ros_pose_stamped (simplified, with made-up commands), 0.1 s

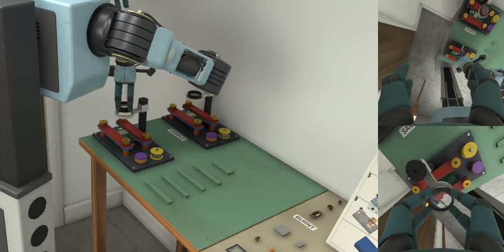R 340 -19 148, 0 0 -100, -82 -58 0, 31, tips 19 -23 130, 19 24 131, -19 23 131, -19 -24 131. L 397 108 438, 0 0 -100, 0 -100 0, 112, tips 19 66 131, 19 -66 131, -19 -66 131, -19 66 131. Base. Camera -737 -825 759, 79 42 -45, 50 -86 8
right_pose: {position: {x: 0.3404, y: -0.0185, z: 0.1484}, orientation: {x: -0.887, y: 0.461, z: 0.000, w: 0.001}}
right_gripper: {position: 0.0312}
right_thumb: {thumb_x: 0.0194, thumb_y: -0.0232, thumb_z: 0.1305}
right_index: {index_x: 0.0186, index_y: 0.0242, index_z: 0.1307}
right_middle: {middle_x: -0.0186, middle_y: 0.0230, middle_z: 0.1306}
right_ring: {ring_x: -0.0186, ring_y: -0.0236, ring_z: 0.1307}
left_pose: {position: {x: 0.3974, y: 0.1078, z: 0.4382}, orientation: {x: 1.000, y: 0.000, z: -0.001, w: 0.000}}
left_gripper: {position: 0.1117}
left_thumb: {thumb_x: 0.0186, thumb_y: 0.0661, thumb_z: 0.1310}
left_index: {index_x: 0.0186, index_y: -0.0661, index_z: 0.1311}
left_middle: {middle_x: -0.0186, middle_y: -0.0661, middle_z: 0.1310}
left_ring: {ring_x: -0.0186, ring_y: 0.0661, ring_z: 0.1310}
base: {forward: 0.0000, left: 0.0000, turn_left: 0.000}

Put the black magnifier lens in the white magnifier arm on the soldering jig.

right_pose: {position: {x: 0.3411, y: -0.0191, z: 0.1450}, orientation: {x: -0.887, y: 0.461, z: -0.001, w: 0.000}}
right_gripper: {position: 0.0164}
right_thumb: {thumb_x: 0.0189, thumb_y: -0.0118, thumb_z: 0.1272}
right_index: {index_x: 0.0186, index_y: 0.0046, index_z: 0.1240}
right_middle: {middle_x: -0.0186, middle_y: 0.0046, middle_z: 0.1243}
right_ring: {ring_x: -0.0186, ring_y: -0.0050, ring_z: 0.1244}
